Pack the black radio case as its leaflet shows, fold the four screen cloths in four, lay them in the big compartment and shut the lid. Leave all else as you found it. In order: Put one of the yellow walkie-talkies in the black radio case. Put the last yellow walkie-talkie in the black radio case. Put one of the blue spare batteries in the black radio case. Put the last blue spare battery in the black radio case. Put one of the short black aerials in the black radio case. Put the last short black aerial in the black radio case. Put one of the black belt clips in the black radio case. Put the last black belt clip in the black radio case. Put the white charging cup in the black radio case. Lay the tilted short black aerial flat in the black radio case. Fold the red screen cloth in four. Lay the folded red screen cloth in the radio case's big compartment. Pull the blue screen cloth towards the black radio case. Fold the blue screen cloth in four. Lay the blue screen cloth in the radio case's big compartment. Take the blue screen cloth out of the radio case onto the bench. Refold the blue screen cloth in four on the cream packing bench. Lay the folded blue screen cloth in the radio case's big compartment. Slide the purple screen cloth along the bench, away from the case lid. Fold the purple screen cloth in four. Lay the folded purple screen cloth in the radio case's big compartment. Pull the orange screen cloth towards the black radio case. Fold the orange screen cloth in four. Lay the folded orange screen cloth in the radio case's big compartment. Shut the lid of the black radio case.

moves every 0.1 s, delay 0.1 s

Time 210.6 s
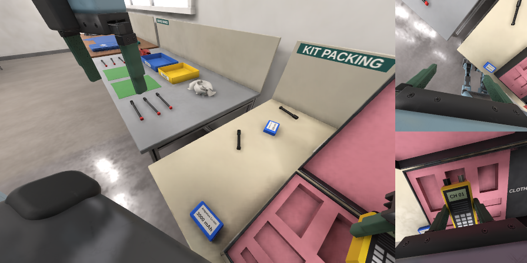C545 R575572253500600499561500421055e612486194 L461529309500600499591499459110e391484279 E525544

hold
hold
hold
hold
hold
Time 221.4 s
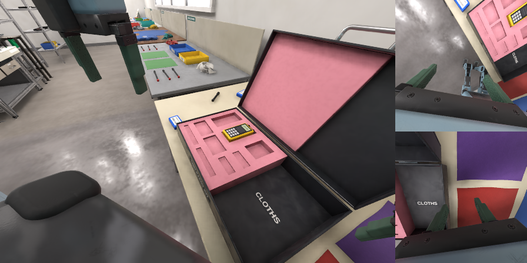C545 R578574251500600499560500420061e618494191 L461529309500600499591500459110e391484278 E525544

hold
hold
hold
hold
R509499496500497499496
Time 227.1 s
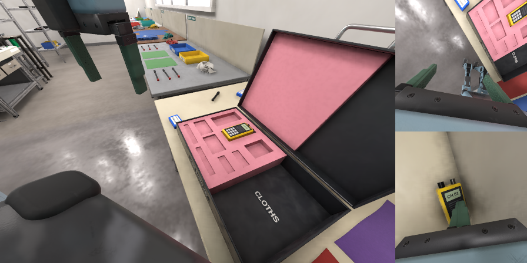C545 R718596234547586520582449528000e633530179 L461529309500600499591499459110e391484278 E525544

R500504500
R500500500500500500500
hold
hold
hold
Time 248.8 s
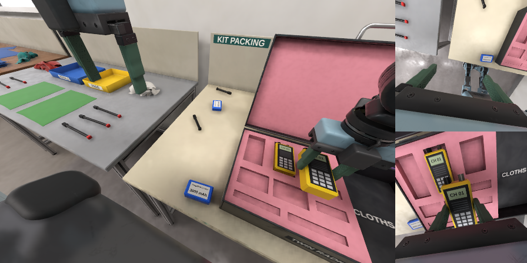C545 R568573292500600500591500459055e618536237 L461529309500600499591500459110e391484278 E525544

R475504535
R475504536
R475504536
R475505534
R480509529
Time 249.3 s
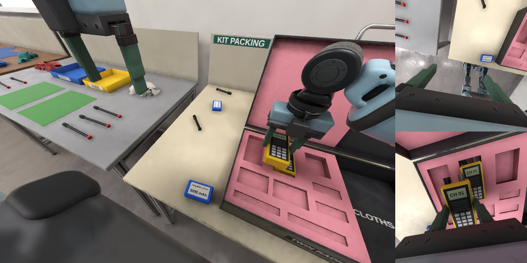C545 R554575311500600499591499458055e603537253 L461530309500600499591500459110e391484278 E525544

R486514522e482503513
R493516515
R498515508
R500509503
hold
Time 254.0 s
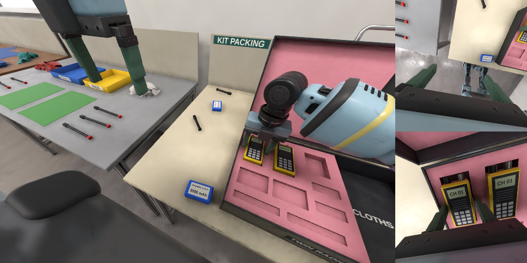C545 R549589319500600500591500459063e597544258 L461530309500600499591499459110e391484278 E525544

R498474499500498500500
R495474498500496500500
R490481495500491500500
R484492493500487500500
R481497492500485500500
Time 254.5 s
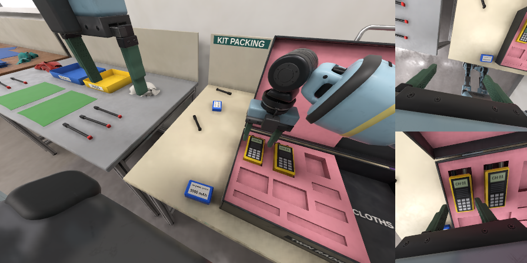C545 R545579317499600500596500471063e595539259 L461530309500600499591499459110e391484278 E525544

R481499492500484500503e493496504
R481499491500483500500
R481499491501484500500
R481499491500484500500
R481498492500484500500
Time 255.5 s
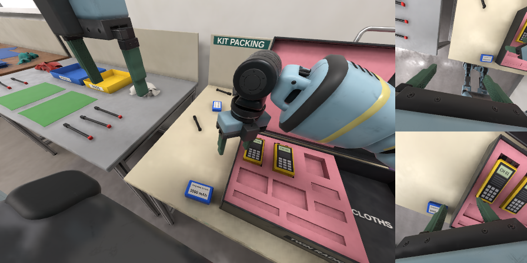C545 R524578308500600500595500531069e586539264 L461531310500600499591499459110e391484279 E525544

R481499491500484500500
R482500491501484500500
R484502490501484500500
R486505489500484500500e494501503
R487507489500484500500e496502502
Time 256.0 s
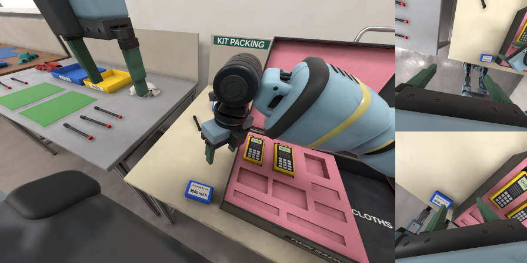C545 R515578302500600500581500559069e582538265 L461530309500600499591499459110e391484278 E525544

R487507489500484500500e495502502
R487507489500484500500
R488508488500484500500
R488508488500484500500
R488508489500484500500
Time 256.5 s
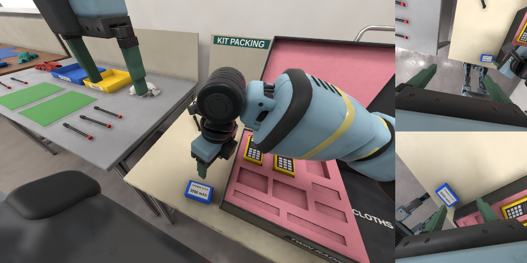C545 R508583296500600500560500580069e579541267 L461530309500600499591499459110e391484278 E525544

R487508489500484500500
R487508488500484500500
R488508489500484500500
R490513491500488500500
R492518493500492500500
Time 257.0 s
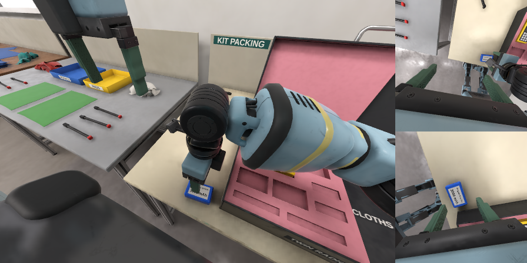C545 R502588290500600500535500594069e575544268 L461530309500600499591499459110e391484279 E525544

R495519495
R498516498500498500500
R499510499
hold
hold
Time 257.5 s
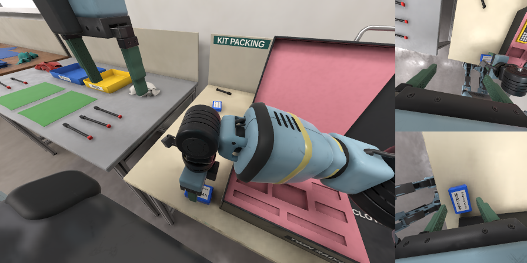C545 R500595289500600500531500595069e575548268 L461530309500600499591499459110e391484278 E525544

hold
R501503500
R502506499500501500495
R502510499
R501513499
R501515498
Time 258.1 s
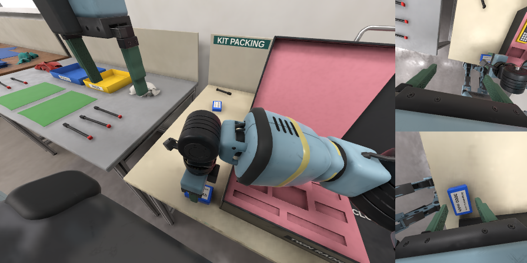C545 R501599289500600500531500595064e575550268 L461530309500600499591499459110e391484279 E525544

R501514499
R501511500500499501500
R500507500e501501500
R500504500500500500500
hold
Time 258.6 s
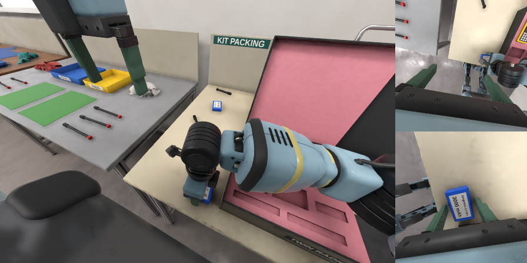C545 R501603288500600500531500595064e576552267 L461530309500600499591499459110e391484278 E525545

hold
hold
R500500499500500500460
R500500499500500500460
R500500500500500500460
R500500500500500500490
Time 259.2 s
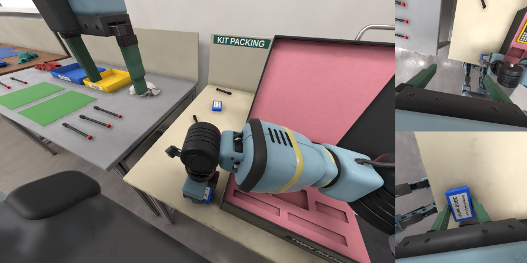C545 R501603288500600500531500595050e576552267 L461530309500600499591499459110e391484278 E525544

R500500500500500500490
R500500500500500500490
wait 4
R500492500
R500484500
R501475500
R502470500
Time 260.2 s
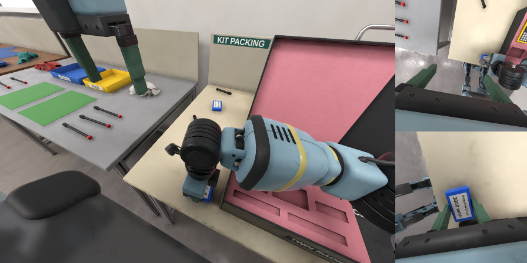C545 R501599288500600500531500595049e576549267 L461530309500600499591499459110e391484278 E525544

R507469500
R513472501
R521477503
R527481504
R531485504500501500500
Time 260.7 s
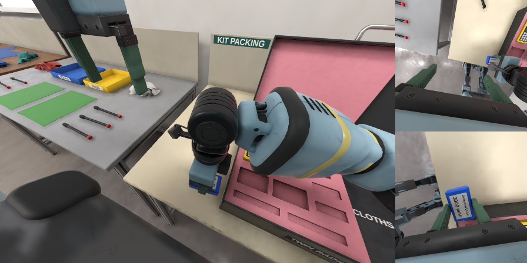C545 R508584289500600500531500595049e583542265 L461530309500600499591499459110e391484278 E525544

R533489505e525492488
R534494505500503499500
R535497504500504499500
R535500504500505500500
R535501504500505500500
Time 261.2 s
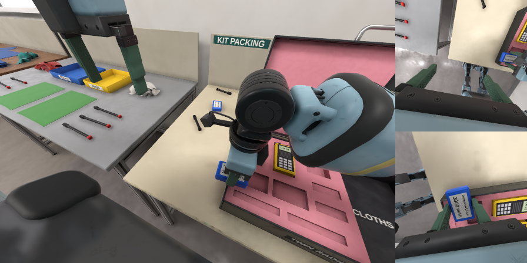C545 R527580291500600500535500593049e597541258 L461530309500600499591499459110e391484278 E525544

R530503503500504499500
R524505502500503499500
R516508501
R509509500
R504506500
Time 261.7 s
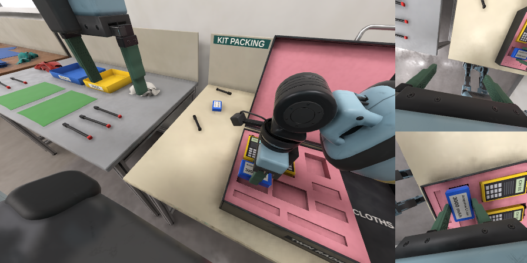C545 R540583292500600500541500591049e605544252 L461530309500600499591499459110e391484278 E525544

hold
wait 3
R499501500
R499503500
R500504499
R500504499499500501500
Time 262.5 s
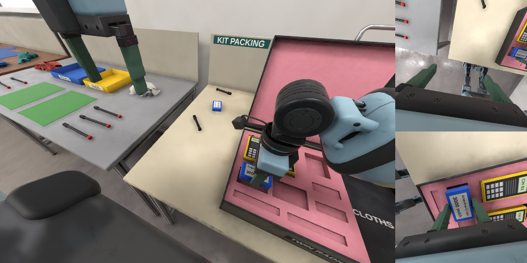C545 R540585292500600500541500591049e605545252 L461530309500600499591499459110e391484278 E525544

R500504499
R499505500
R499505500
R500505499
R500505499
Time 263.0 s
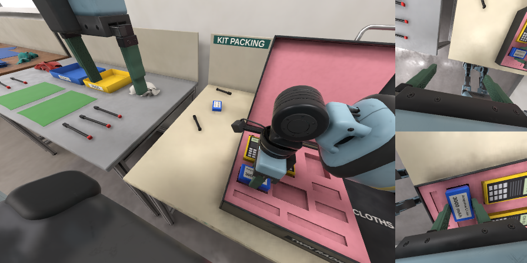C545 R540588292499600499541501591049e605546252 L461530309500600499591499459110e391484278 E525544

R500505500
R500505500
R500504500
R500504500
R500503500
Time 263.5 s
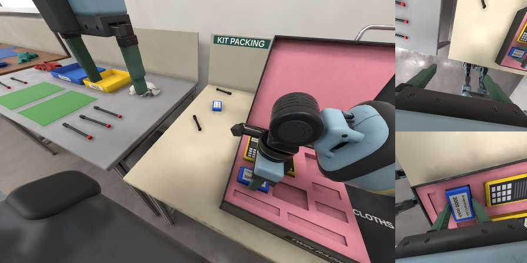C545 R540590292499600499541501591049e605548251 L461530309500600499591499459110e391484278 E525544

R500503500
hold
R500500500500500500500
hold
hold
hold
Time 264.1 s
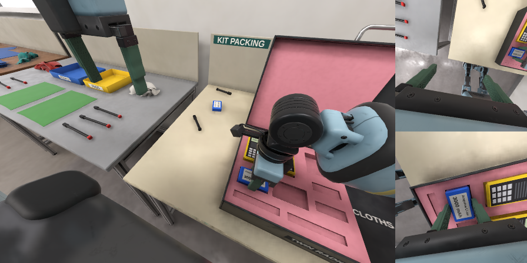C545 R540591292499600500541500591049e605548251 L461530309500600499591499459110e391484278 E525544

hold
hold
R500500500500500500510
R500500500500501500508
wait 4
R500491500
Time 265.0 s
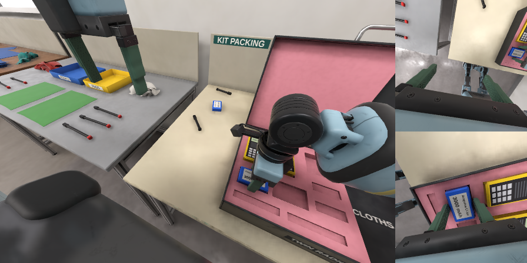C545 R540591292499600500541500591057e605548251 L461530309500600499591499459110e391484278 E525544

R501481499
R503474498500502500500e500481500
R506473495500504500500e505471495
R511478490499508500500e510476490
R517485486499512500500e515487485
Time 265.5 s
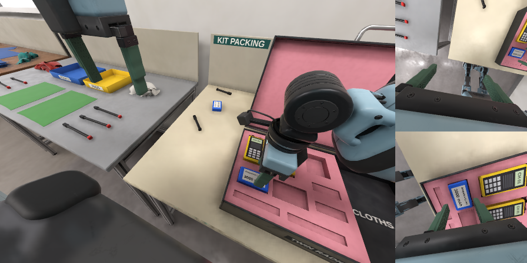C545 R542579290500600500547500588057e608538249 L461530309500600499591499459110e391484278 E525544

R521489484500515500500
R521490483500516500500
R521490482500516500500
R521491482499516499500
R522491483499516499500
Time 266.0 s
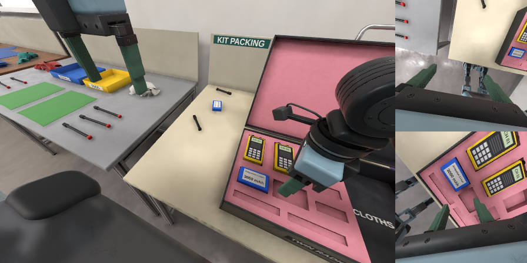C545 R554573280500600500571500570057e617535238 L461530309500600499591499459110e391484278 E525544

R522491483500516500500
R523492482500516500500
R524493481499515500497
R528496480499515500500e516497469
R531498479500516500500e517498462
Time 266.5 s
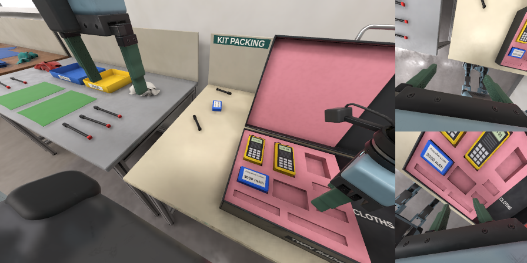C545 R567569270500600500588500547054e626534224 L461530309500600499591499459110e391484278 E525545

R533500478500516499500
R533500478499516499500
R533500478500516500500
R533500478500515500496
R531500479500514500500
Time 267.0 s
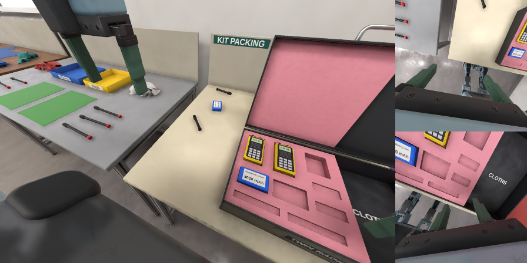C545 R585569258500600500598500518050e633536201 L461530309500600499591499459110e391484278 E525544

R527500482499513500500
R521500487499510499500
R515500491500507499500
R508500495500504500500
hold
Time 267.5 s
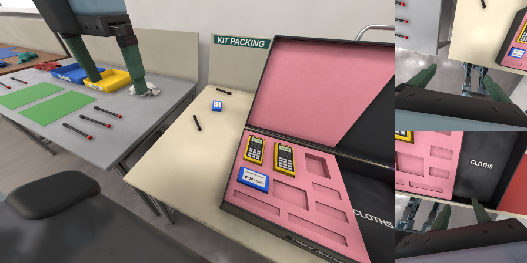C545 R595569252500600500600500502050e634537189 L461530309500600499591499459110e391484278 E525544

hold
hold
B501502495
B503508482
B507517464
B510524449
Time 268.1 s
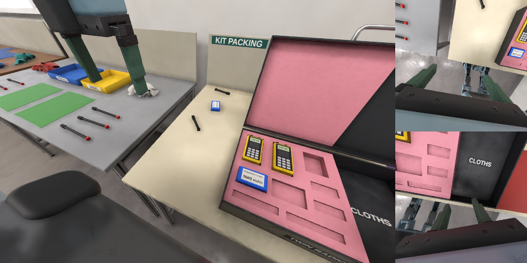C545 R595569252500600500600500502050e633537188 L461530309500600499591500459110e391484282 E525544

B512527441
B512527440
B510524448
R501500499 B507517462
B504508481
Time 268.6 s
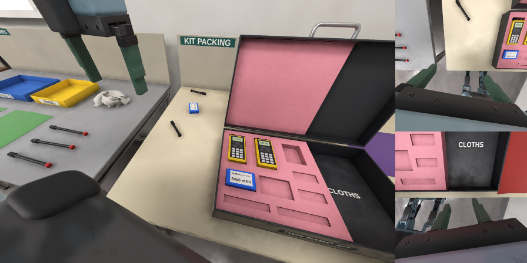C545 R595569252500600500600500502050e634537188 L461530309500600499591499459110e392484280 E525544

hold
B500500500
B500501498
B500502495
B501503493
